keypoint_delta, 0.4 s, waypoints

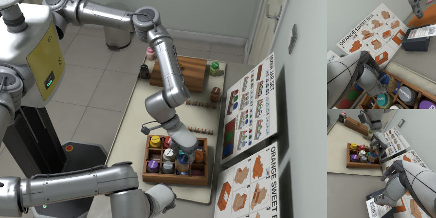R -16 905 392, -1 100 0, 70 1 72, 32, tips 13 17 134, 16 84 135, 7 47 80, -11 44 72. L 75 974 605, 5 100 -3, -81 6 58, 19, tips 14 -23 134, 16 -69 136, 7 -49 68, -11 -47 60. Base. Camera 1099, 0 76 65, 100 0 0

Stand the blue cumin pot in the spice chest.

R500500500503500503497500497t500500500i500500500m500500499r500500500 L504509496509499495484502512t501481496i503517495m500500500r500501500 B500500500
